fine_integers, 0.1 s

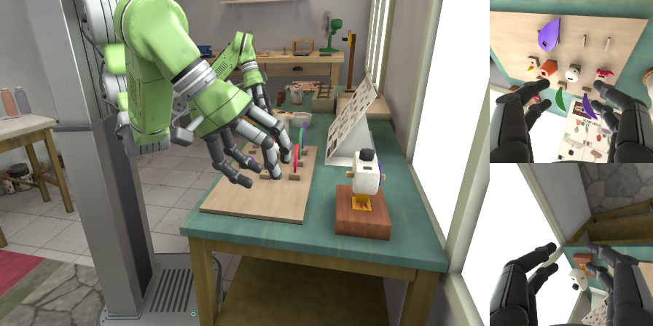R 409 -551 274, 57 -2 -82, -69 53 -49, 44, tips 19 -30 147, 18 30 146, -18 30 146, -18 -30 147. L 426 130 169, 27 -36 -89, 23 92 -31, 66, tips 18 41 147, 18 -41 146, -18 -41 146, -18 41 146. Base. Camera 399 -1003 490, -4 91 -41, 100 2 -4
40940,-55068,27447,-12532,22686,-4144,4376,1870,-3004,14699,1842,2972,14646,-1842,3009,14649,-1842,-3010,14677,42638,13037,16921,2682,27762,-4965,6591,1842,4092,14669,1842,-4099,14629,-1842,-4100,14629,-1842,4093,14643,0,0,0

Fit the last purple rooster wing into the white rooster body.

40939,-55083,27434,-12533,22684,-4145,4430,1869,-3028,14704,1842,3007,14652,-1842,2966,14673,-1842,-3048,14658,42124,12021,16370,4115,27644,-4785,6620,1842,4153,14687,1842,-4046,14662,-1842,-4046,14662,-1842,4096,14662,-18,-6,-2
